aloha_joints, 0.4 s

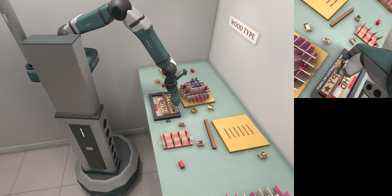R joints 100 59 89 24 69, -1 -563 78, 57 0 -82, -80 -24 -55, 15, tips 15 26 124, 15 67 125, 7 45 63. Torso joints 817. Base. Camera -833 -525 824, 74 12 -66, 11 -99 -5
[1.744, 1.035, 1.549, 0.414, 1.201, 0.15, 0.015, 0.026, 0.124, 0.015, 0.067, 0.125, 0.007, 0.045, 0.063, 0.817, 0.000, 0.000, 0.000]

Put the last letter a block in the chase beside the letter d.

[1.701, 1.022, 1.564, 0.599, 1.702, 0.00, 0.016, 0.044, 0.119, 0.017, 0.049, 0.120, 0.007, 0.045, 0.063, 0.817, 0.000, 0.000, 0.000]
